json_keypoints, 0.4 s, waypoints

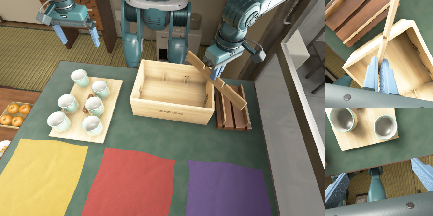R 357 -216 928, 0 0 -100, 0 -100 0, 110. L 440 265 916, 0 1 -100, 66 -75 0, 5. Base. Camera 847 132 1342, -52 -5 -85, -12 99 2
{"right": {"points": [357.3, -216.3, 1048.3, 357.3, -151.3, 928.3, 357.2, -281.3, 928.3]}, "left": {"points": [439.8, 264.0, 1035.7, 448.3, 255.2, 915.6, 431.8, 274.0, 915.7]}, "base": [0.0, 0.0, 0.000]}

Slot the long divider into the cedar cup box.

{"left": {"points": [437.6, 189.8, 1034.7, 447.5, 186.3, 914.8, 428.6, 193.8, 914.7]}}
